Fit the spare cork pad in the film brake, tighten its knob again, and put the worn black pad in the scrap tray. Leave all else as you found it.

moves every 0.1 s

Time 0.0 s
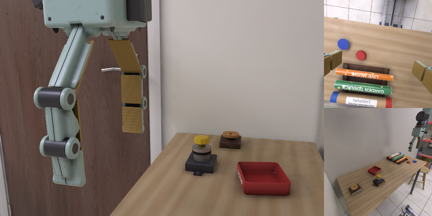C513 R482539354500600500527500596176e409370393

R500500500500500500460
R503501508500505500460
R508501520500513500460
R514502536500519500460
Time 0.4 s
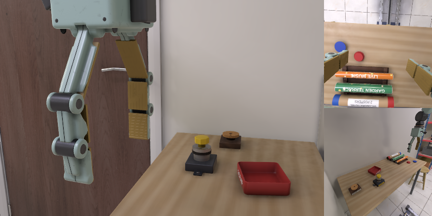C513 R484540360500600500539500592145e410370395

R519504550500521500460
R523505558500522500460
R524505561500523500460
R524505560501524500460
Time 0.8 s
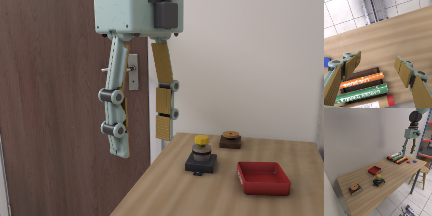C513 R493542384499600499568501573087e416371408

R524506560501524499468
R524507560502525499500
R523506561502525499500
R524507560502525499500
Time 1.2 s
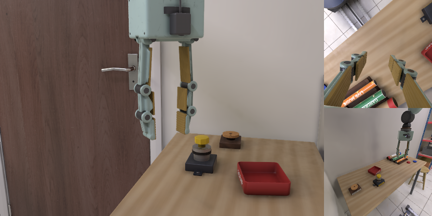C513 R503544410499600498590501544063e423373422

R524507560502525499500
R524508560502526499500
R524508560502526499500
R524509561501525499500
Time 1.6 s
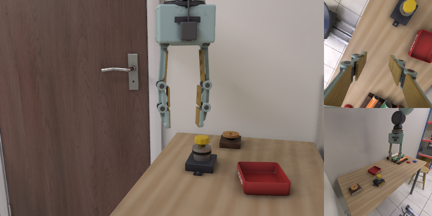C513 R512547433499600499599501511063e430378437

R524511560501525499500
R524511560502525498500
R524513559502524498500
R523515556502523499500
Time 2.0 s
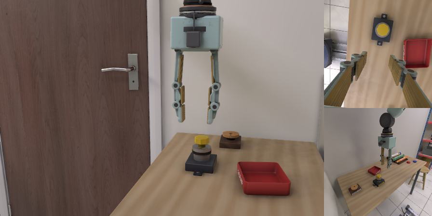C513 R523553461499600498595501470063e437386452

R521518552502522499500
R517518539502521498500
R510516524501520498500
R504511510501515498500
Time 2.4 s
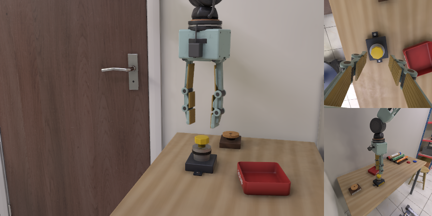C513 R528560476499600498582500443063e444395462

R502505503
R501500499502501499500
R501500499
hold
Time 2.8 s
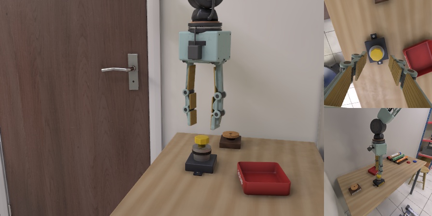C513 R529561476500600500580500440063e444395462

R499507501500501500500
R497516502500503500500
R497522503
R499521501
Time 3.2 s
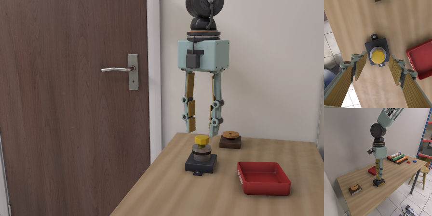C513 R528566477500600500579500438063e446398463

R500518500
R500515500
R500509500
R500504500
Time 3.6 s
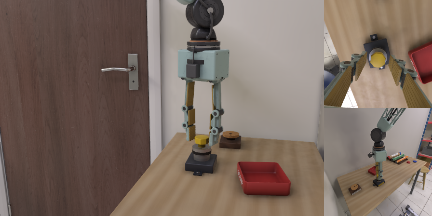C513 R528573477500600500579500438063e449402463

hold
R500500500500501500468
hold
R500499500500500500500
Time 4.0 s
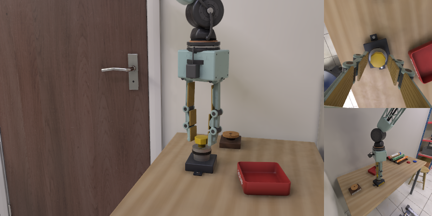C513 R528573477500600500578500437048e449402463

hold
hold
hold
hold
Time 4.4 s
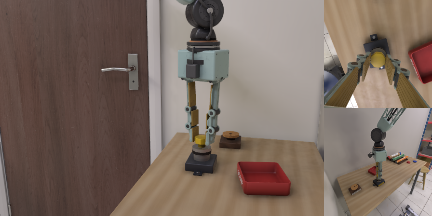C513 R528573477500600500578500438040e449402463

hold
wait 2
R500500500500483500500
R500500500500466500500
R500500500500459500500
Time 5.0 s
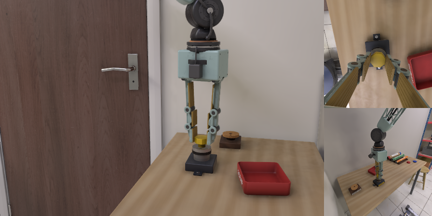C513 R528573477500600500591500459040e449402463

R500500500500459500500
R500500500500459500500
R500500500500459500500
R500500500500459500500
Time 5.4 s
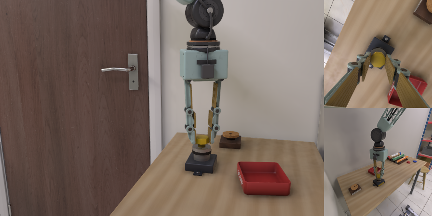C513 R528573477500600500598500518040e449402463

R500500500500459500500
R500500500500459500500
R500500500500459500500
R500500500500460500500
